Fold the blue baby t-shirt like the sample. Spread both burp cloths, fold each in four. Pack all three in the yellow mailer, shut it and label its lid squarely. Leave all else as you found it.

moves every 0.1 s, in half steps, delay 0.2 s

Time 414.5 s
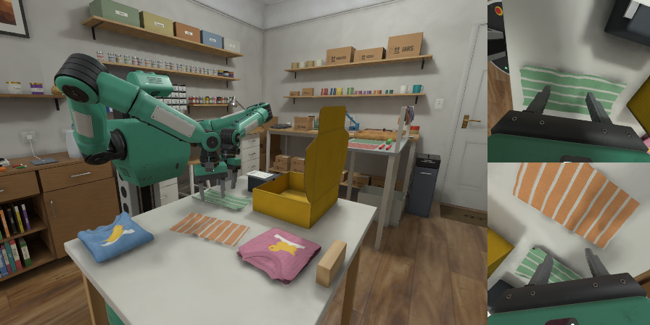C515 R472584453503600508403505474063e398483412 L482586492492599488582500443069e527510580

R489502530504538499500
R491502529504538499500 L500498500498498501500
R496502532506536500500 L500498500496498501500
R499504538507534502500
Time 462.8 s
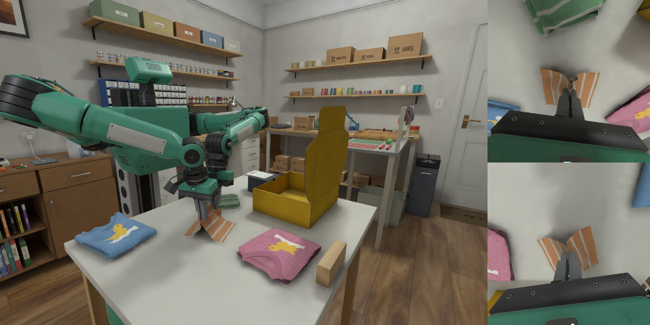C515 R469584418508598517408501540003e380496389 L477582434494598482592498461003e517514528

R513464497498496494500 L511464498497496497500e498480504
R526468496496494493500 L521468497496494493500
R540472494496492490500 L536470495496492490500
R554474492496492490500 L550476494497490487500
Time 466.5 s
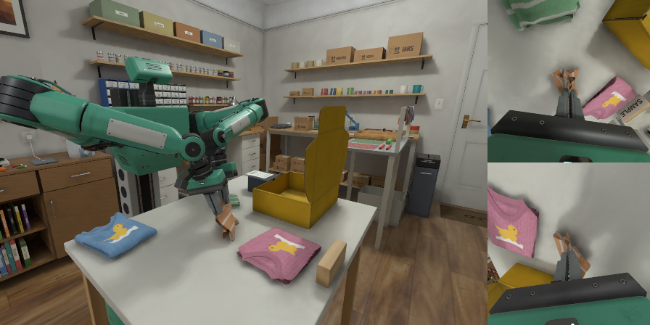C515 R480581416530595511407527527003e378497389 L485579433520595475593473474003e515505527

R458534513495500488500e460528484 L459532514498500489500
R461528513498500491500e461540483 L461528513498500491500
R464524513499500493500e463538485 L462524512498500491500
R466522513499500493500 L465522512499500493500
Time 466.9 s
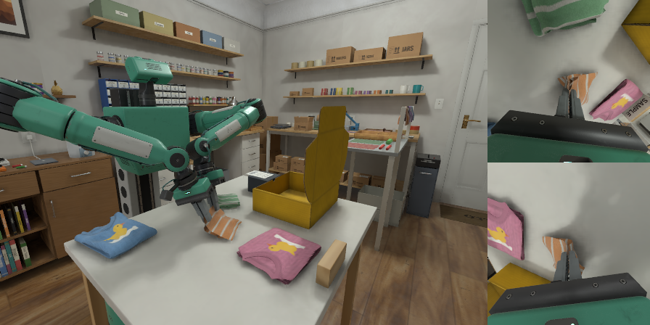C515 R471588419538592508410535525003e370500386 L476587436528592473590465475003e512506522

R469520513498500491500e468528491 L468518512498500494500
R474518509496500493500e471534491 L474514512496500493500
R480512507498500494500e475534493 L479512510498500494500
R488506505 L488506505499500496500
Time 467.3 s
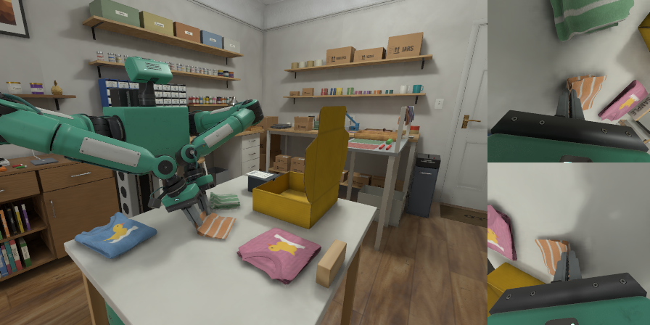C515 R464593421543590507412540525003e362506384 L469592437533590471588460475003e508507517

hold
hold
hold
R501494502 L501494502
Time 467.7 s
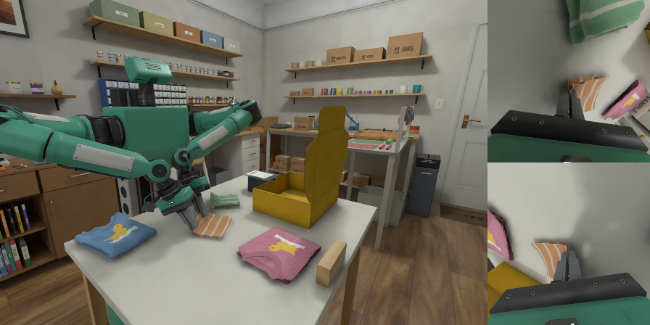C515 R461595421546589506413543525003e358510383 L466594438536588470587456476003e507508515

R509478498501500507500 L507478499502500509500
R519460497505500515500 L517460498503500516500e521486530
R524444497506500519500 L524446497506500519500e524480537
R523438499504500520500 L524440495506500519500e523484536
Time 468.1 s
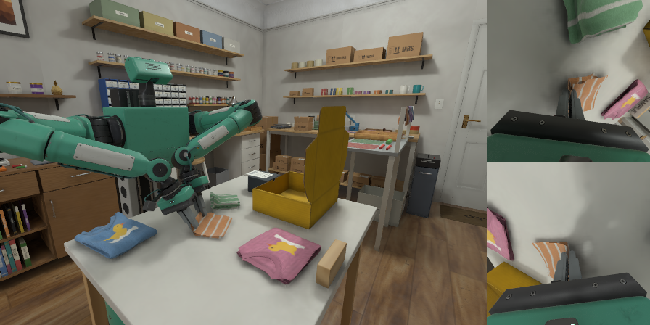C515 R462594421544589507412541525003e359509383 L467592438534589471588458475003e507507516

R517432498507504523500 L522434494507504523500e524492537
R511432501508508527500 L519434497508506527500e526498539
R508436501509510529500 L514438498508508530500e522506531
R504446502508510527500 L510446499508510527500e518512524
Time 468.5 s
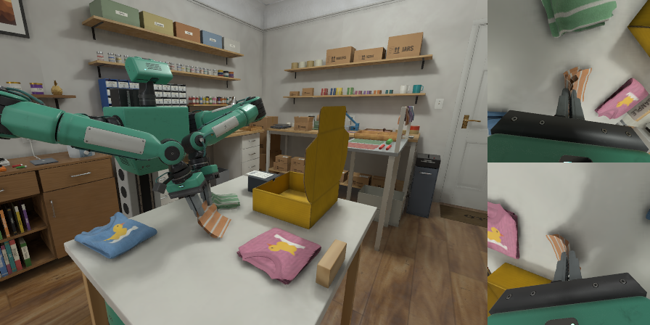C515 R467582420530595511408526527003e366502385 L472580437520595475592473473003e512504524

R494462505509508526500 L498462501508510525500e512514514
R482474507508506525500 L485476505508508525500
R471482509510508523500 L475484508510506523500
R465486512510508523500 L469486511510506523500
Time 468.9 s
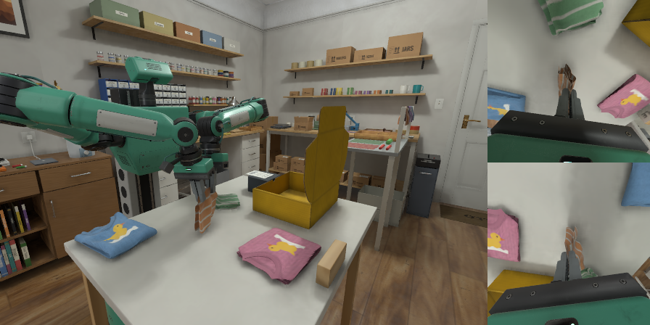C515 R467571420511598516406505535003e373496388 L474569436499598480594494465003e516505529

R466490513510508523500 L471488509510508523500
R472492511508506522500 L475492508508508522500
R484494506505504515500 L485494505505504515500
L495498504502500506500
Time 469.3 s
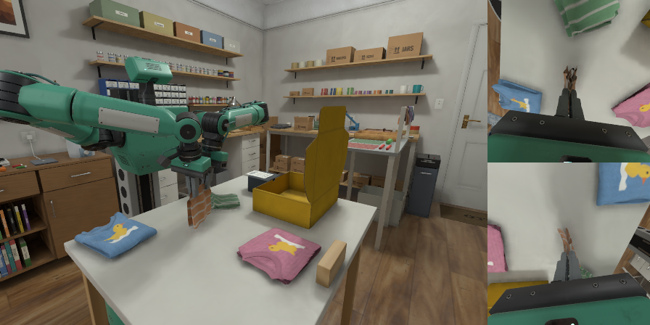C515 R461568422496597523409487540003e375494389 L468566438481597488591513461003e517509529

R498498504
hold
hold
L500498503
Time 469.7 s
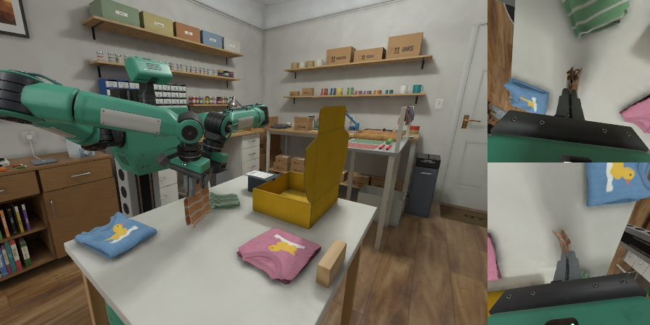C515 R459567422490596525411480541003e376494389 L466566438475596491589520460003e517512529

hold
hold
hold
R501508502504500507500 L501508502504500507500
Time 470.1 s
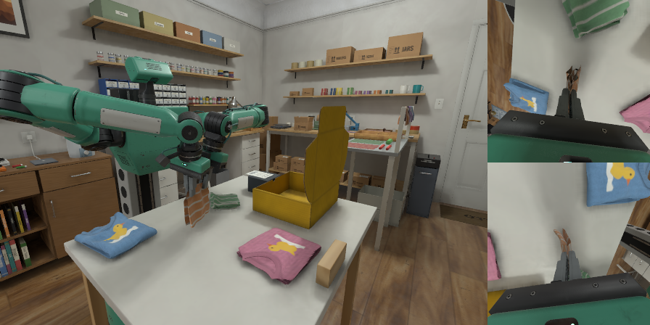C515 R459567422490596525411480541003e376494389 L466566438475596491590520460003e517511529

R506520500506500513500 L504520502506500513500
R509530498507500518500 L509530498507500518500
R511532498506500516500 L513532497506500516500
R519532494505500512500 L517532496505500512500
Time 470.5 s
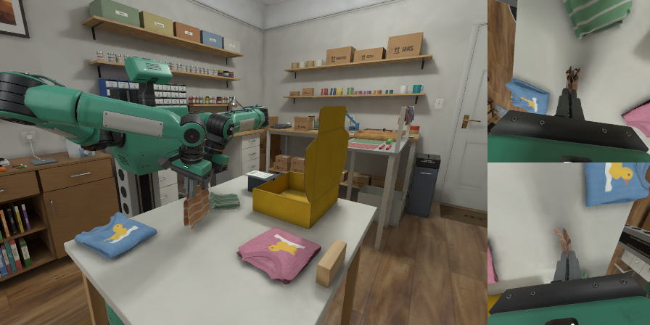C515 R459569422486595527412475540003e379496389 L467568438470595493588525460003e518514528

R528530489504500507500 L526532491504500507500e498528494
R536532487502500506500 L535532485502500506500e495522491
R541532483502500506500 L541532483502500506500
R544534483501500504500 L544536483501500504500
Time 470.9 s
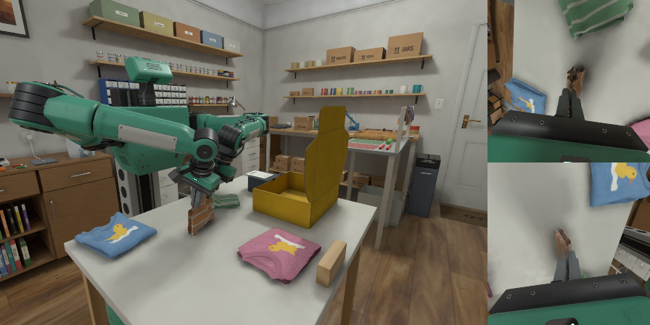C515 R463576420477592531414466539003e387501390 L470574437462593497586534461003e518522527

R544534483501500504500 L542536485501500504500
R539534484501500504500 L541536486501500504500
R538532486501500504500 L539532484501500504500
R536528487500500503500 L537528484501500504500
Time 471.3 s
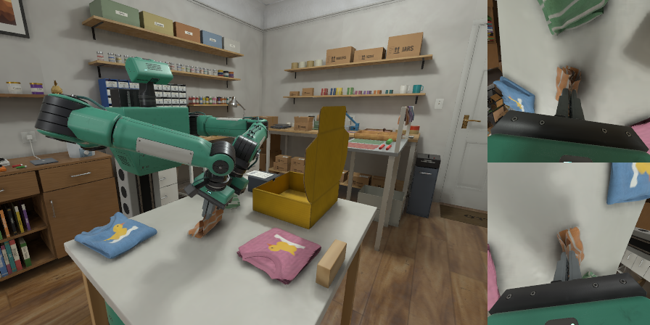C515 R473584416473590533416461538003e398507394 L480583432458591499584539462003e516528525

R535526485500500503500 L534526487
R534522487500500503500 L532524488501500502500
R531520489500500503500 L531520489503500503500e480512477
R526516491500500503500 L526516491
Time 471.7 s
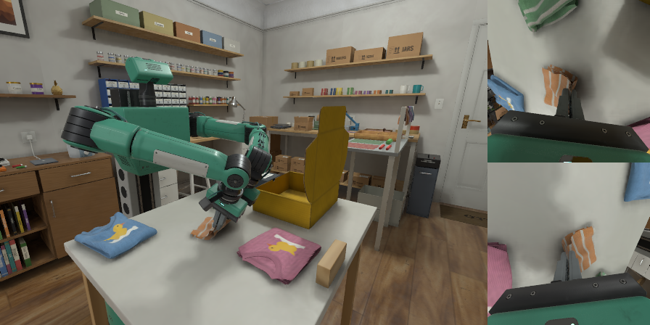C515 R481591412470589534417458537003e408514398 L488589428455589500583542462003e514533522

R518512493500500503500 L518512493500500503500
R509506498501500502500 L509506498
L503500500
hold
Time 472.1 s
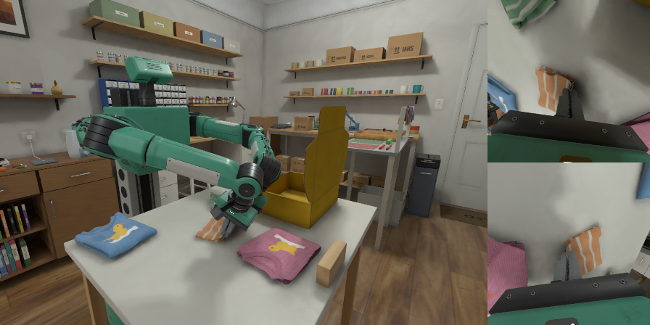C515 R486595410468588534418456537003e415518402 L494593426453588501582544463003e511535518

R498496501
hold
hold
R498498504500500500510 L498498504500500500510
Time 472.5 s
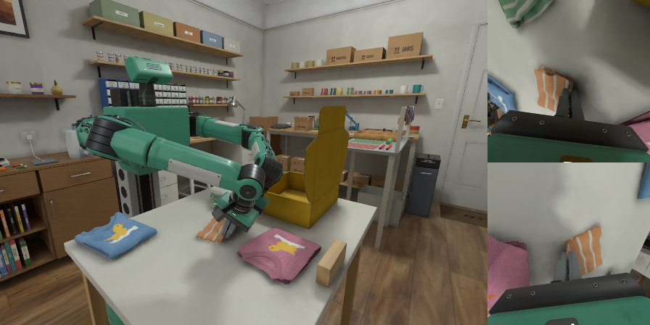C515 R487595410468588535418456537003e416519403 L494594426453588501582544463003e511535518

R498498504500500500508 L498498504500500500508
R498498501
L498498501
hold
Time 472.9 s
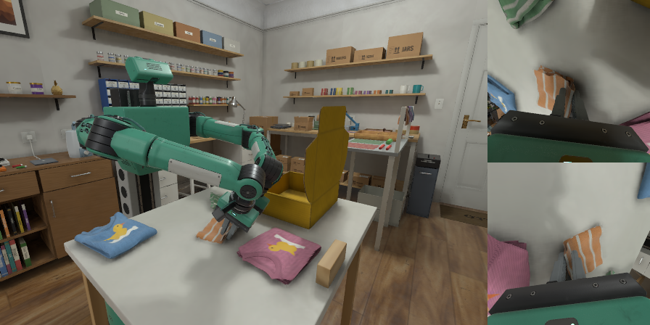C515 R487595410468588535418455537011e416519403 L494594426453588501582544463011e511535518

hold
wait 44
R500498503500500500511 L500498503500500500511
hold
hold
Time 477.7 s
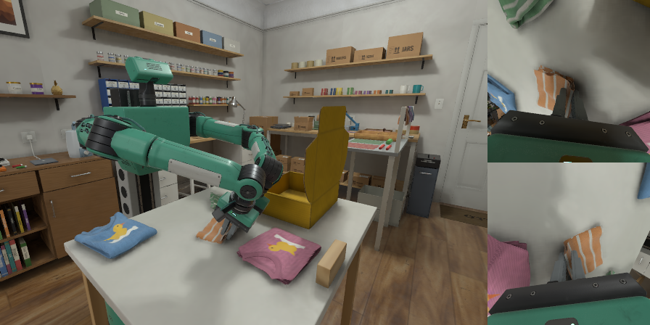C515 R487595410468588535418455537011e416519403 L494594426453588501582544463011e511535518

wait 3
R498496501
R502488499497500497500 L504488502499500496500
R505478493496500493503 L510478502496500493503
R509464489495500491500 L517464501495500491500
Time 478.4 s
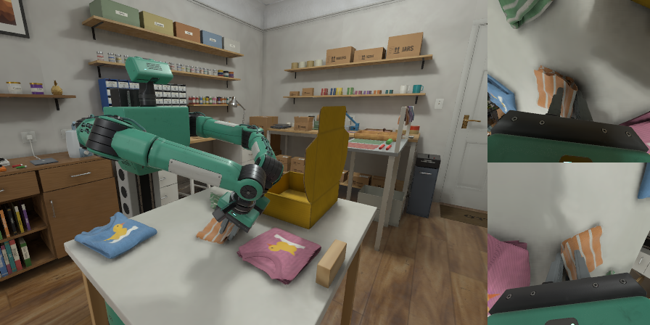C515 R487595410468588535418455537022e416519403 L494594426452588501582544463022e511535518

R514454485495500491500 L523454502496500490500
R515456487495500488500 L523454502496500490500
R509466489495500488508 L517464504495500488508
R502478496494500487500 L507478502494500487500e506474510
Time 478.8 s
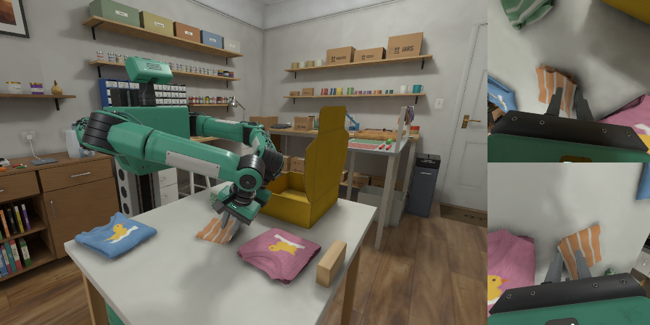C515 R489589407473591532416461538025e414515402 L498587425458591499584538462025e512531519

R497488503493500485507e477478488 L497490503491500484506
R491496508491500481500 L489496502491500481500
R486496512491500481506 L483496504491500481507
R486496515491500481500 L480496501491500481500
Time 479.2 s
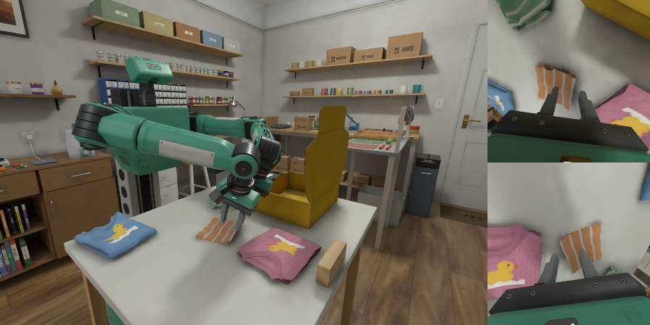C515 R491584406482594528413471540040e410510400 L500582426467594494587528460039e514525522

R486496515491500481507 L481498503491500481507
R488498513491500481500 L484498503491500481500
R489498512491500481500 L487496503490500482500
R494498508495500485500 L491496502492500488500
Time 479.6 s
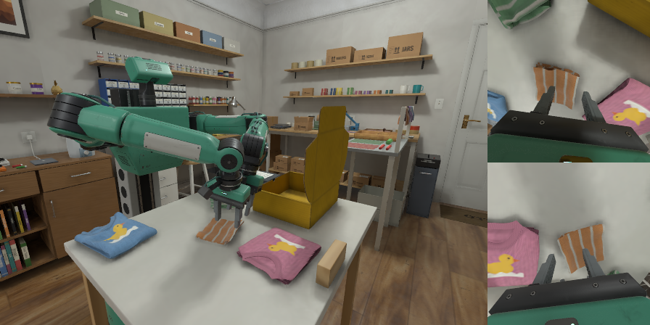C515 R488584408495597522410487541053e400505395 L496582426481597488590513459053e516521525

hold
R498498501500500500500
L500500503
R500500503
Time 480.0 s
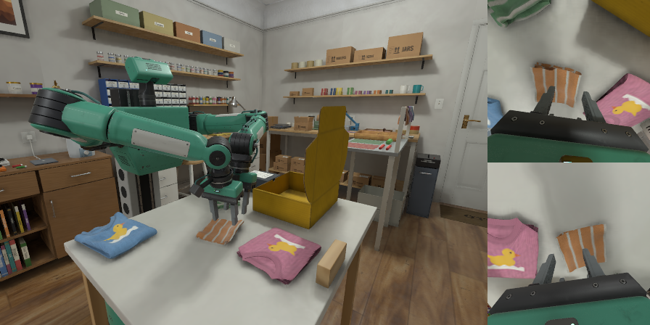C515 R487584409505598518409497541053e394503393 L494582426490598483591503459053e517518526

R500514503 L500514503
R503534500 L501534502500500497500
R504552499499500498500 L506552500e495526488
R506560498 L506560500e496530493
